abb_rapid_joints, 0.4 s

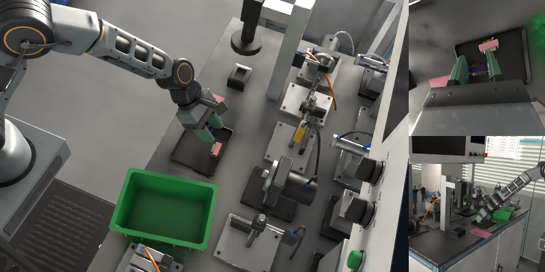R joints 51 29 105 125 -31 89, 330 -460 911, -7 -59 -81, -99 10 1, 38. Torso joints 447. Camera -205 -614 1769, 51 16 -85, 39 -92 6
MoveAbsJ [51.1,28.6,105.1,125.3,-31.1,88.8], vmax, fine, tool0;
g_MoveTo 37.9;
Set_torso [447.5];

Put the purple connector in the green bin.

MoveAbsJ [56.4,19.8,105.0,140.9,-39.4,76.7], vmax, fine, tool0;
g_MoveTo 28.0;
